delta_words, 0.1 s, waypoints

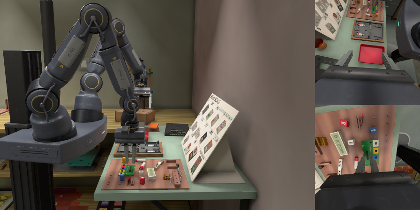R -102 397 920, 0 100 0, -100 0 -1, 15. L -90 282 1373, 3 71 -70, -100 -1 -5, 90. Base. Camera 443, 0 19 98, 100 -1 0

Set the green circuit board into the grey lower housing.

R right 0 tipaway 0 L left 2 down 3 away 2 cw 1 tipright 1 B500500500
